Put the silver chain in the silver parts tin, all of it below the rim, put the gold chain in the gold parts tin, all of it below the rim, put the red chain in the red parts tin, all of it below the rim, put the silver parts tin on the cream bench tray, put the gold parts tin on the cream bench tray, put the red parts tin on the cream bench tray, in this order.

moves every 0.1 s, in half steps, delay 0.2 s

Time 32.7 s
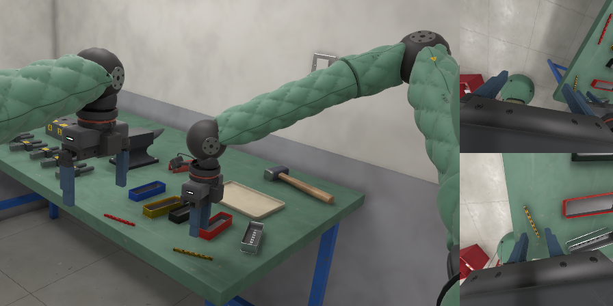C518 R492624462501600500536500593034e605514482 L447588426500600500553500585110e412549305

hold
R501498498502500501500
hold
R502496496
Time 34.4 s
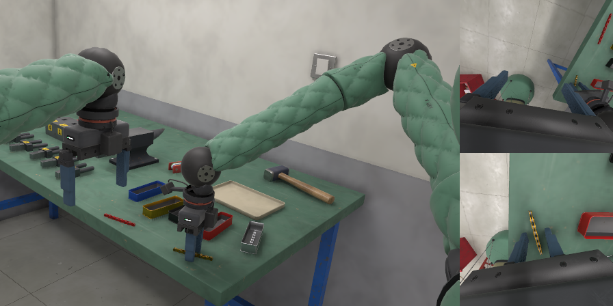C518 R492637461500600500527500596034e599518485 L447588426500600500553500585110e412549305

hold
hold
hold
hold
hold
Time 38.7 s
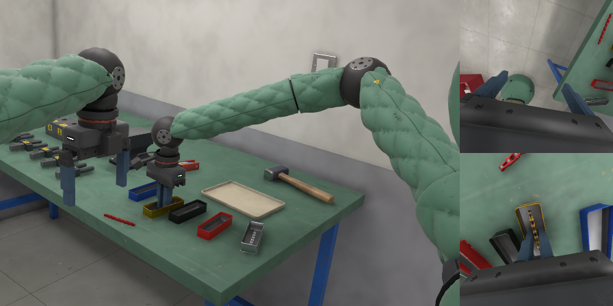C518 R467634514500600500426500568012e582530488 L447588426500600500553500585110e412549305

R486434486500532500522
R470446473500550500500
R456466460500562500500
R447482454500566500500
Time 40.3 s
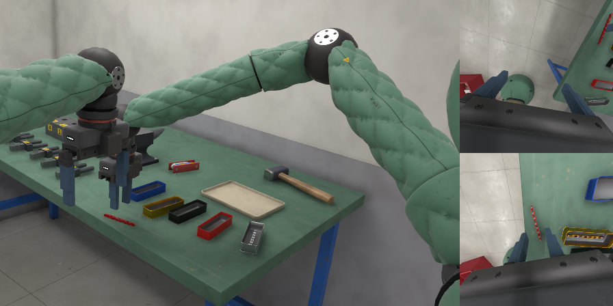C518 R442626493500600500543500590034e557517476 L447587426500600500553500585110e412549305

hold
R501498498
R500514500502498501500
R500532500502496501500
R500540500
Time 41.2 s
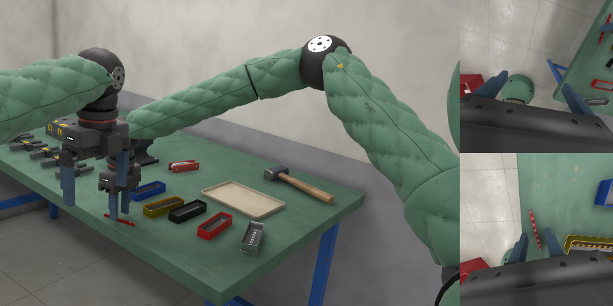C518 R441637493500600500541500591034e554522477 L447588426500600500553500585110e412549305

hold
R502496496500500500466
hold
hold
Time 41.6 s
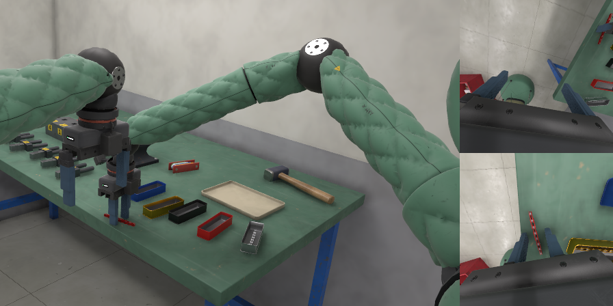C518 R441637493500600500541500591034e554523477 L447588426500600500553500585110e412549305

R501496498
hold
hold
hold
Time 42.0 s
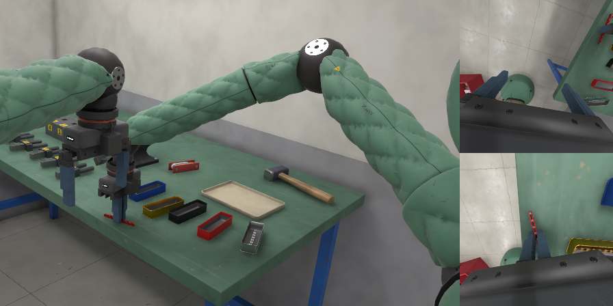C518 R441637493500600500541500591006e554523477 L447588426500600500553500585110e412549305

hold
R501476498
R501452498500498500500
R506424496500490500500
R519410497500480500500
R550422499500460500500
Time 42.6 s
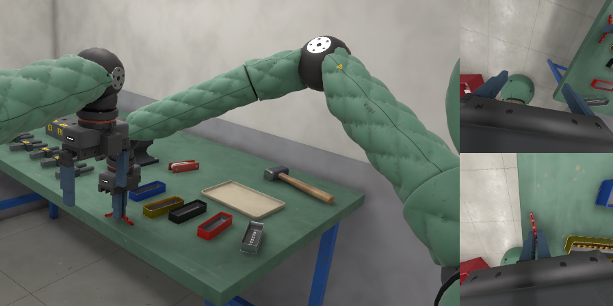C518 R441631493500600500539500592006e557519477 L447588426500600500553500585110e412549305

R585450498501442498500
R601478501501434498500
R606490500500432500500 L501498498
R605496498500434500500
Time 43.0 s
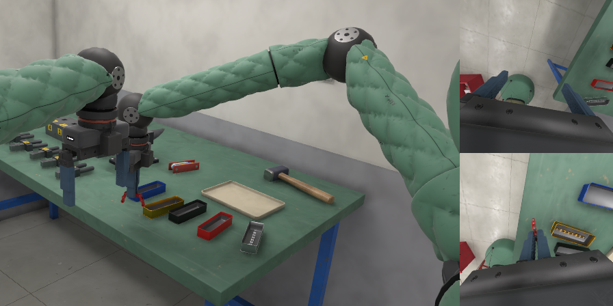C518 R455617494500600501505499600006e577516481 L447588426500600500553500585110e412549305

R607496499501434498500
R607496499501432498500
R608496499501432498500
R605500498501436498500 L501496498
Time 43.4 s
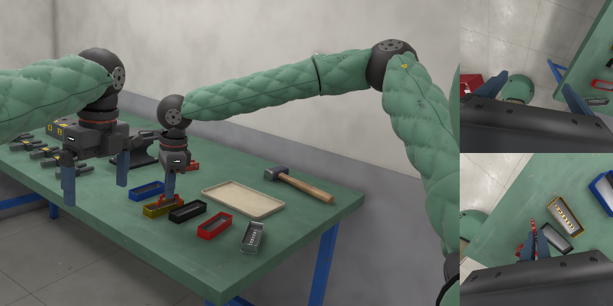C518 R481617494499600500449499586006e603523486 L447588426500600500553500585110e412549305

R596506499499440497500
R572514499499450497500
R544516499501468498500
R520512498501482498500
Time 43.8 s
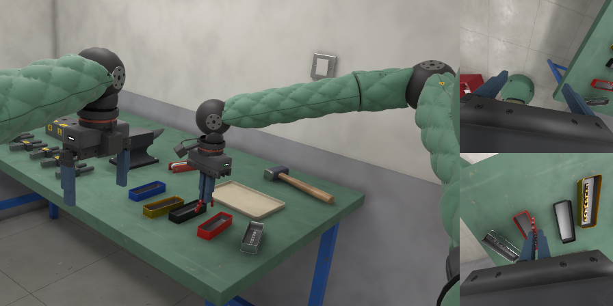C518 R501619495499600500417500556006e624532488 L447587426500600500553500585110e412549305

L500498496
R501498498
hold
hold
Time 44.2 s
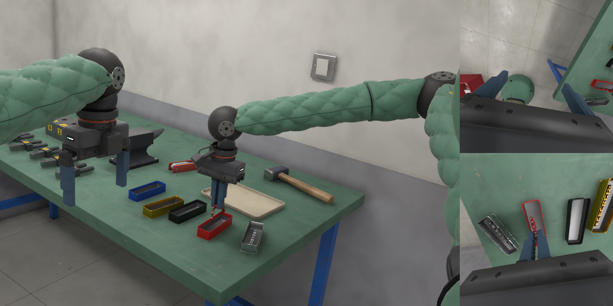C518 R503621495500600500413500549006e626534488 L447588426500600500553500585110e412549305

R502496496
hold
hold
L501496498
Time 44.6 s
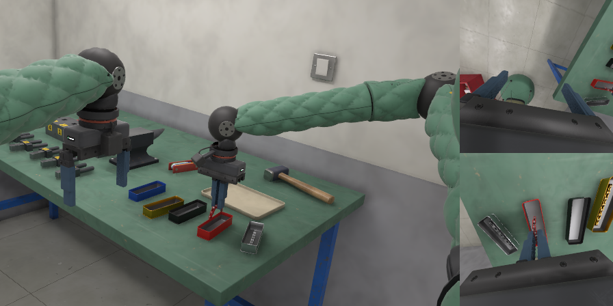C518 R503621495500600500413500549006e626534488 L447588426500600500553500585110e412549305

hold
hold
hold
R499512497
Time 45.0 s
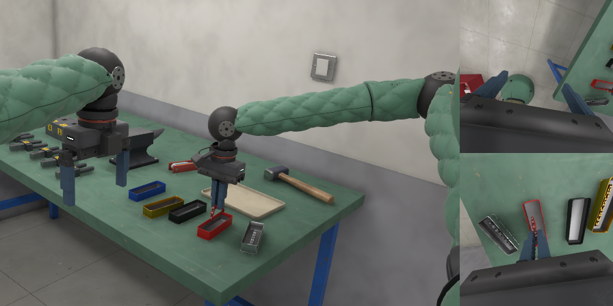C518 R503621494500600500413500549006e626534488 L447588426500600500553500585110e412549305

R499530497
R501542498
R501546498
R502538496
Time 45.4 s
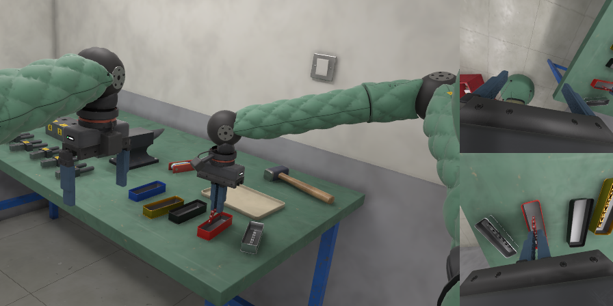C518 R503626495500600500413500549006e624535489 L447588426500600500553500585110e412549305

R502528496
R501516498
R501508498502500501510
R503502497502500501506
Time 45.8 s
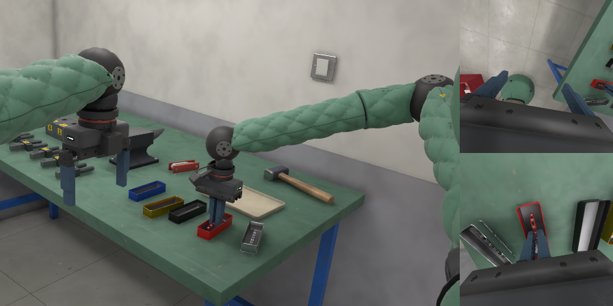C518 R503635495500600500413500549006e623537489 L447588426500600500553500585110e412549305

hold
R501496498
hold
hold
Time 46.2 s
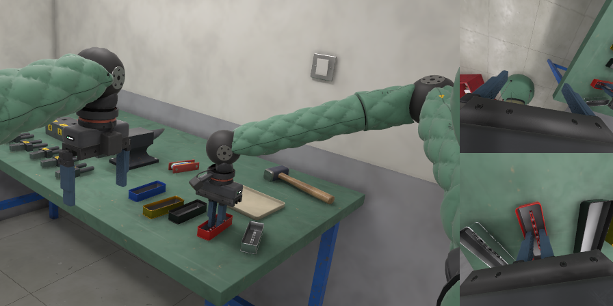C518 R503636495500600501413500549012e623537489 L447588426500600500553500585110e412549305

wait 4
R503496499
hold
hold
hold
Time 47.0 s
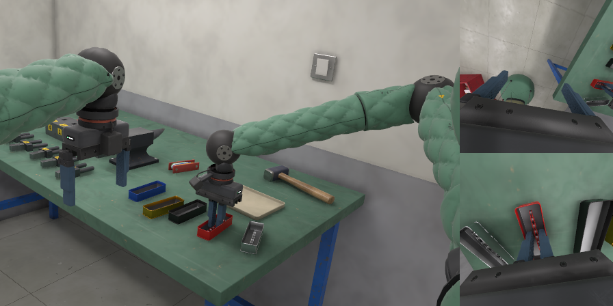C518 R503636495500600501413500549012e623537489 L447588426500600500553500585110e412549305

R502478496
R502460496
R507438494500496500500e510496498
R520426489500488500540
R551440476500480500540
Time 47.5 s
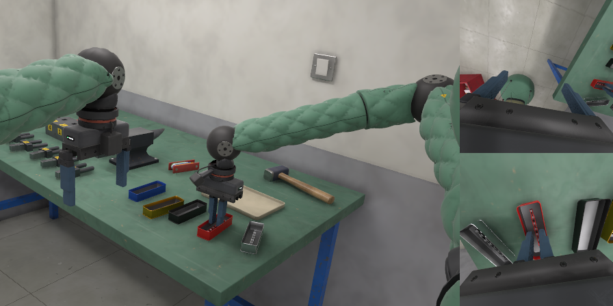C518 R503630495500600501413500549012e626536489 L447588426500600500553500585110e412549305

R578468463500474500540
R588488461498474499525
R580504464498476499500
R560516471501480498500
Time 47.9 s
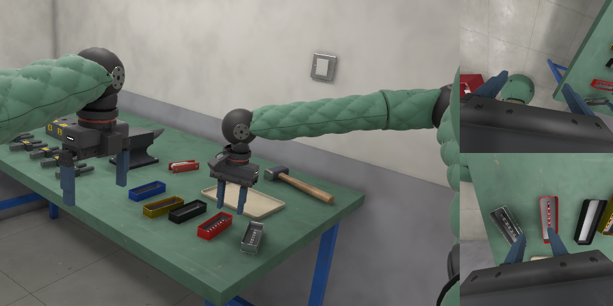C518 R516620489499600501406499535059e644546486 L447587426500600500553500585110e412549305

R538520481501486498500
R515512491
R505506493 L500498496
R502500496500498500500
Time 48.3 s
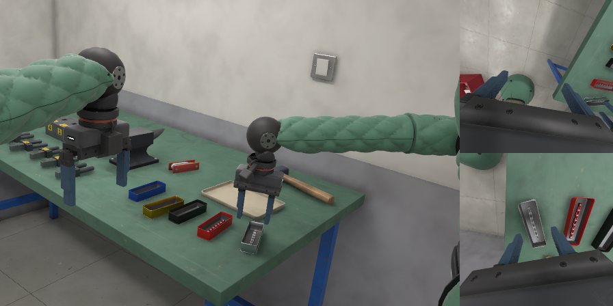C518 R527624484499600500402499522058e653557485 L447588426500600500553500585110e412549305

hold
R503496499
hold
R502500496 L501496498
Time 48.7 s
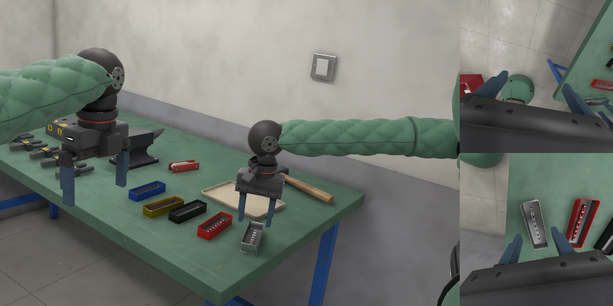C518 R527624484499600500402499521058e654557485 L447588426500600500553500585110e412549305

R502514496
R503530499e482498506
R503538499e482496506
R501538498e482490506
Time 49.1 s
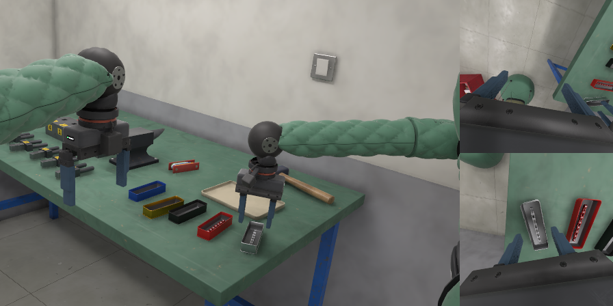C518 R527627484500600500402500521058e653558485 L447587426500600500553500585110e412549305

R502528496e482492506
R502514496e485490505
Re488490504
hold
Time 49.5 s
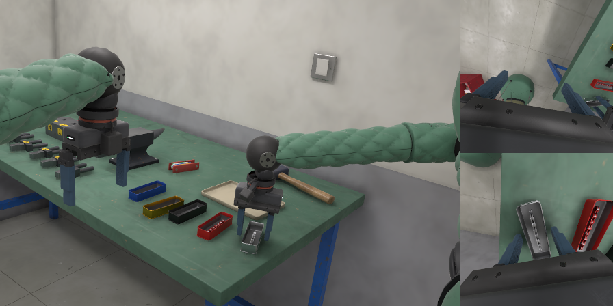C518 R527635484500600500402500521058e652558485 L447587426500600500553500585110e412549305

R501496498500500500460
R501496498500500500460
R501496498500500500460
hold
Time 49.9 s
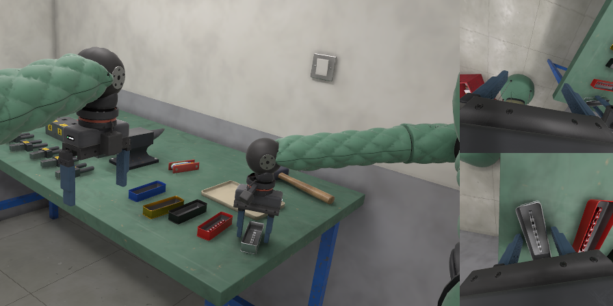C518 R527635484500600500402500521048e652558485 L447587426500600500553500585110e412549305

R501496498501500498460
hold
hold
hold
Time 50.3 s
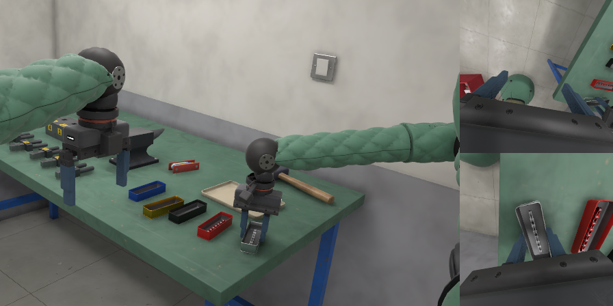C518 R527635484500600500402500521039e652558485 L447587426500600500553500585110e412549305

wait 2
R502476496
R502452501500502500500
R500430515500508500500
R500422537500512500500e496484500
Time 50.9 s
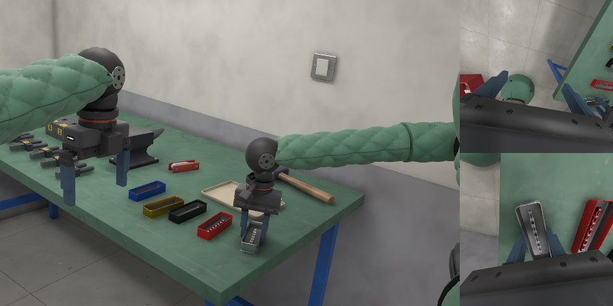C518 R527631485500600500402500522039e653557485 L447588426500600500553500585110e412549305

R497440570500518500500e486478503
R493468601500524500500e474470506
R491488615500526500500
R492494618502524501500
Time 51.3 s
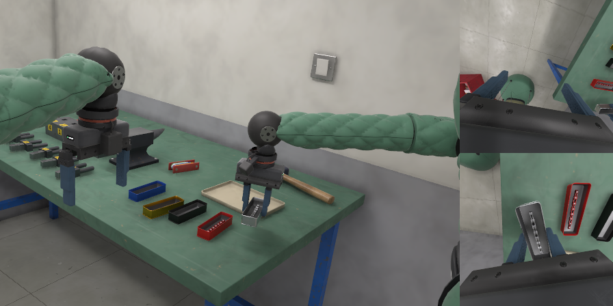C518 R526619497500600500405500533039e652555485 L447587426500600500553500585110e412549305

R492494618502524501500
R492496618503526499500
R493504612503526499500
R495512602504522502500e437476515 L500498496
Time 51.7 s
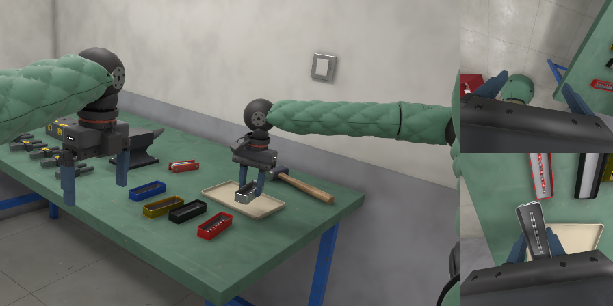C518 R524619526500600499415501552039e644547487 L447587426500600500553500585110e412549305

R496524572504518502500e446492515
R498530540502512501500
R500520515502506501500 L502496496
hold
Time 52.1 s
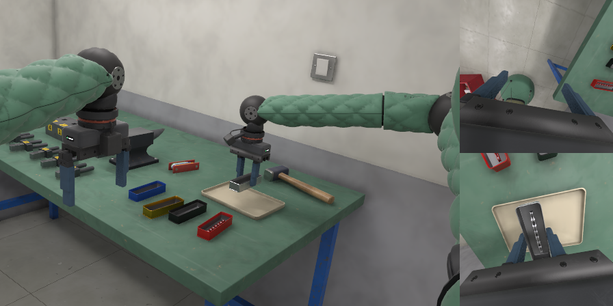C518 R523624543500600500423500563039e636545488 L447588426500600500553500585110e412549305

R502496496
hold
hold
hold
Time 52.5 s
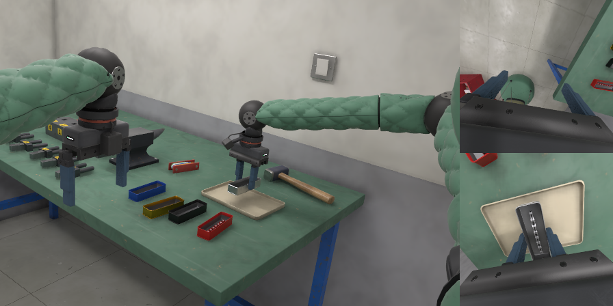C518 R523625543500600500423500564039e636545489 L447587425500600500553500585110e412549305

R501512498
R502526496
R502532496
R501530498
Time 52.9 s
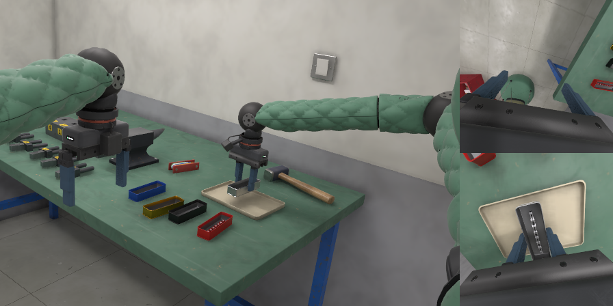C518 R522630543500600500423500564039e635545489 L447588426500600500553500585110e412549305

R501522498
R503512497500500500513
hold
hold
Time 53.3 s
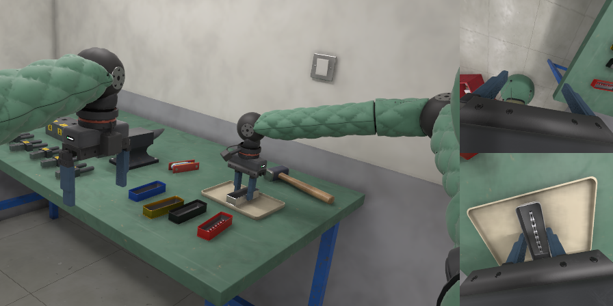C518 R522634544500600500423500564040e634546489 L447588426500600500553500585110e412549305

hold
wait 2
R502474496
R498452495
R478434485
